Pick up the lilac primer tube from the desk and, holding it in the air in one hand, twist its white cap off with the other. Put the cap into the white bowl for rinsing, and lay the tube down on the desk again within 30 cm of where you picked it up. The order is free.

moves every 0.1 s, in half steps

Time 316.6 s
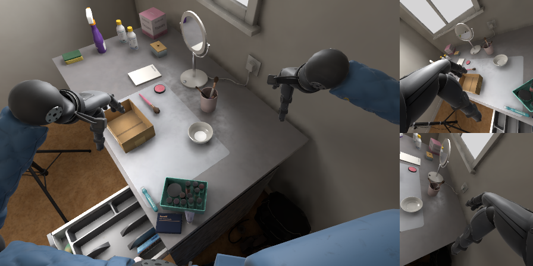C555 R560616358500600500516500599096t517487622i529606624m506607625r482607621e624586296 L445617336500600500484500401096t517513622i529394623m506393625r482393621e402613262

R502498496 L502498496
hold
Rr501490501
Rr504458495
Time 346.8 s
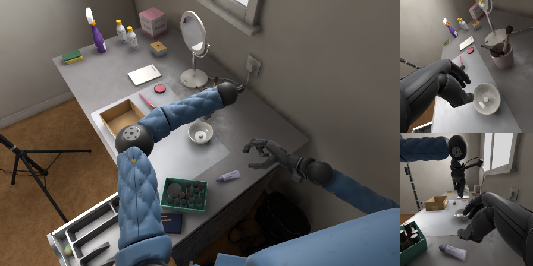C555 R548674345426567507475464590037t517520623i526573624m506573624r487540567e653665277 L507670391499600500570500429023t517473623i525433624m506433625r487460567e462621325

done
